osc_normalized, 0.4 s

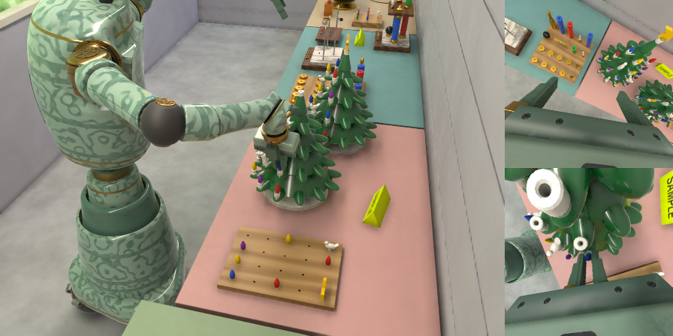R 535 -276 160, 14 28 -95, 90 -43 1, 12. L 599 278 404, 50 -4 -87, -6 -100 1, 110. Base. Camera 399 -1304 901, 5 81 -59, 100 -6 -1

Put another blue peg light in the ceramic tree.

[-0.001, 0.000, -0.013, 0.004, -0.004, 0.001, 0.58, 0.000, 0.000, 0.000, 0.000, 0.000, 0.000, -1.00, 0.000, 0.000, 0.000]
